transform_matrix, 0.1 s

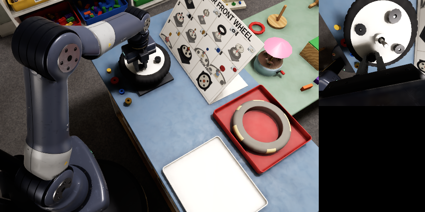R 480 257 103, 0 0 -100, 100 -2 0, 24. Base. Camera 249 -266 843, 24 41 -88, 86 -51 0
matrix: 0.021 1.000 -0.001 0.480 1.000 -0.021 0.001 0.257 0.001 -0.001 -1.000 0.103; gripper: 0.024
base: 0.000 0.000 0.000

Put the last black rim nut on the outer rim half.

matrix: 0.511 0.860 -0.009 0.480 0.860 -0.511 -0.002 0.257 -0.006 -0.007 -1.000 0.103; gripper: 0.001
